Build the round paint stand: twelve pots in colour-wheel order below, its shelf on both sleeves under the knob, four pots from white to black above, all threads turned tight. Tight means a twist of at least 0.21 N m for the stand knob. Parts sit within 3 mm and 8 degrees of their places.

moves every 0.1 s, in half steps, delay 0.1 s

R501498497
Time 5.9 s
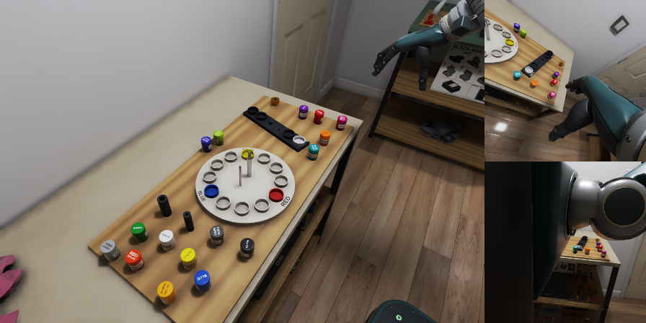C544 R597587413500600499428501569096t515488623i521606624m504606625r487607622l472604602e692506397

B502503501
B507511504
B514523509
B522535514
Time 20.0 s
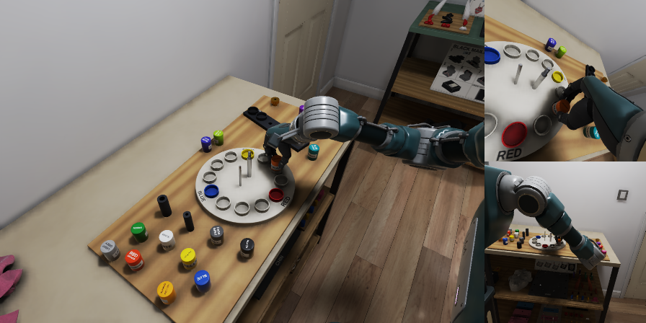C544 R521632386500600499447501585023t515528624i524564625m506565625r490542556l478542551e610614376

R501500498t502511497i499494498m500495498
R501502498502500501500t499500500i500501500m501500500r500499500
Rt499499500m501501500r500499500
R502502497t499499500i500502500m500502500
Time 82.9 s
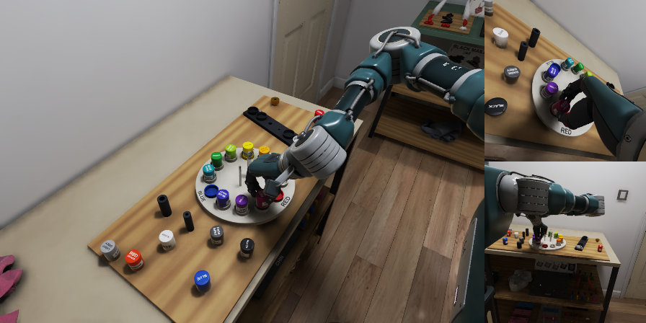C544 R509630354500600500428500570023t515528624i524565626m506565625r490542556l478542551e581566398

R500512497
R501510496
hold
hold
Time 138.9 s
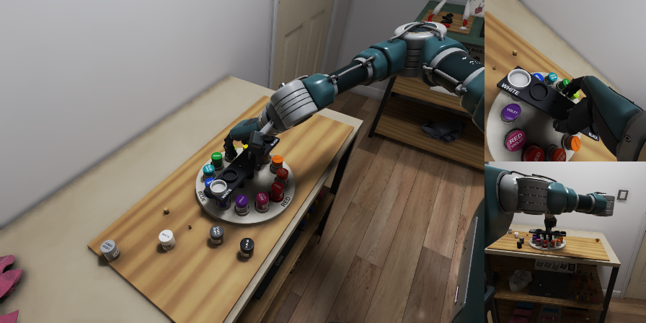C544 R499621376500600499418501558064t515508624i524586625m506586625r490542559l478541554e593562400

R500462497r500500504l500500503
R501462498r500500502l500500502
R505462514r500500502
R511460533
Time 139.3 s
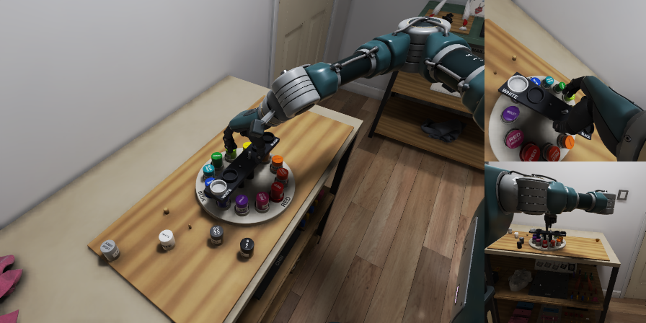C544 R499614376500600500418501557063t515508624i524585625m506585625r490541564l478540558e594559401

R520472564r500499501l500500501
R528492590r500499501e560490499
R533510604e564496497
R532518605r500500501e558502495
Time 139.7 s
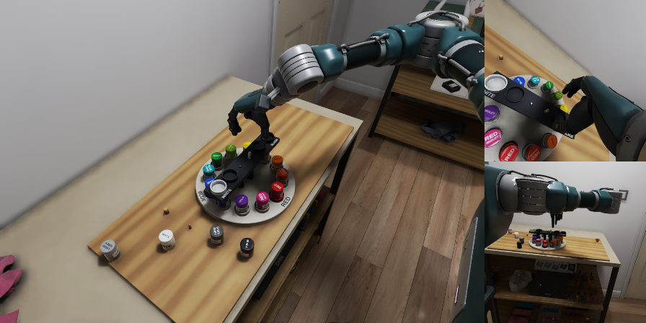C544 R503610391501600499418501557063t515508624i524585625m506585625r490540565l478540559e605557400

R532520605502502501500e551502495
R532520605
R533520604500502500500
R533520604500502500500
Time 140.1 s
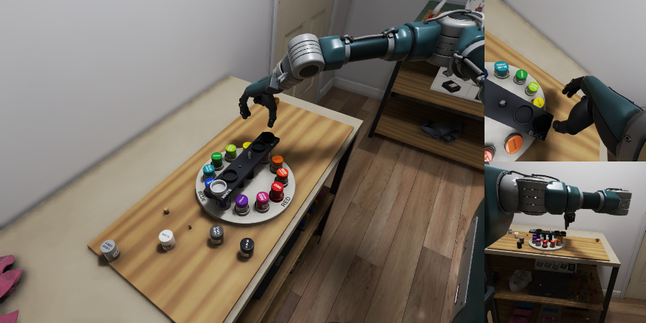C544 R510614414500600500419500558063t515508624i524585625m506585625r490540566l478540559e614557399

R532520605
R532520605
R533520604502502501500
R533518604
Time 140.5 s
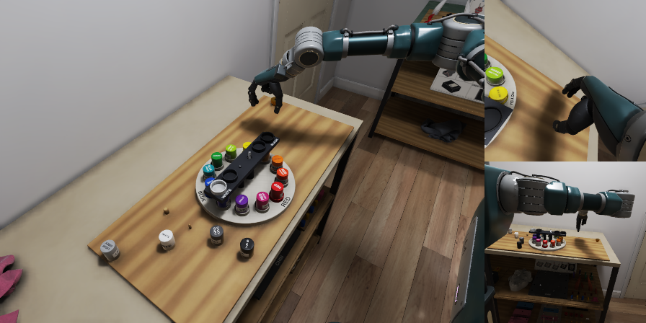C544 R517619436500600499419501559063t515508624i524585625m506585625r490540566l478540559e616559399

R532520602e476506505
R531520604500502500500e466506505
R530522601
R529528596
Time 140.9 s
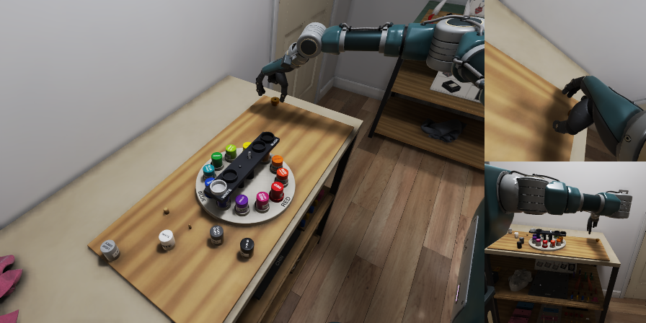C544 R523623458500600499420501560063t515508624i524585625m506585625r490540566l478540559e610561400

R526534576503500500500
R518538550
R510536524
R505530506
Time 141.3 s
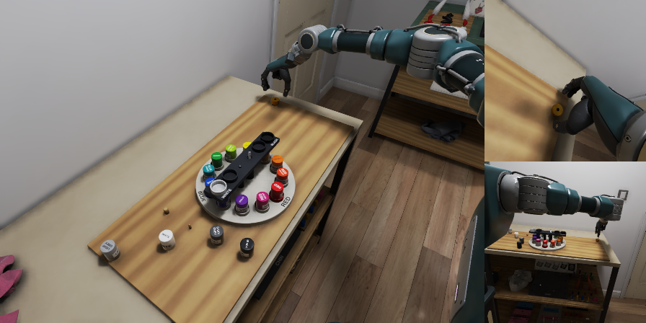C544 R527631473500600499420500560063t515508624i524585625m506585625r490540566l478540559e602566400

R501520498
R502510497
R501504496
hold
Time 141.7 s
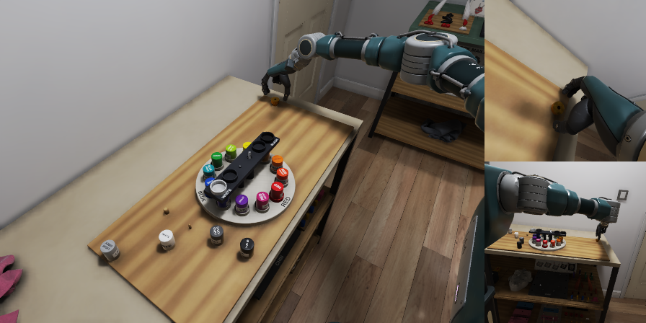C544 R528635474500600500420500560063t515508624i524585625m506585625r490540566l478540559e601568400

hold
hold
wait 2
R500498493
hold
